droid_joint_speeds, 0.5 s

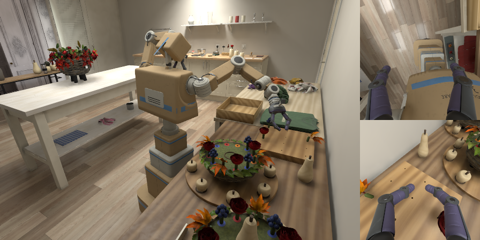R joints 114 5 119 98 4 33 5, 206 -696 131, -51 -57 -64, -75 66 1, 22, tips 0 -20 146, 0 19 147. L joints 153 17 -93 110 -81 60 -83, 251 130 315, 0 0 -100, 0 -100 0, 126, tips 0 75 146, 0 -74 147. Torso joints 434. Base. Camera -863 -1012 648, 63 66 -42, 71 -70 -4

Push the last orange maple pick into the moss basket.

[-0.33, 0.17, 0.04, -0.59, 0.11, -0.28, -0.20, 0.82, 0.000, 0.000, 0.000, 0.000, 0.000, 0.000, 0.00, 0.00, 0.00, 0.00, 0.00, 0.00, 0.00, 0.00, 0.000, 0.000, 0.000, 0.000, 0.000, 0.000, 0.000, 0.000, 0.000, 0.000]
